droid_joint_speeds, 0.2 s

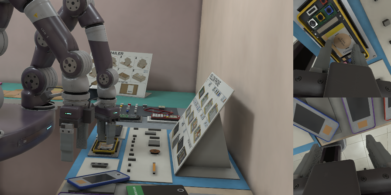R joints 7 9 5 127 0 40 -7, 354 -225 122, 0 0 -100, 0 -100 0, 94. L joints -5 17 11 135 -1 18 61, 326 165 35, 0 0 -100, 81 -58 0, 41. Torso joints 661. Base. Camera 694 -1142 455, -17 97 -19, 98 18 5

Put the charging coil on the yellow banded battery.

[0.00, 0.00, 0.00, 0.00, 0.00, 0.00, 0.00, 0.00, 0.03, 0.09, -0.16, -0.31, 0.03, 0.38, 0.22, 0.53, 0.000, 0.000, 0.000, 0.00]
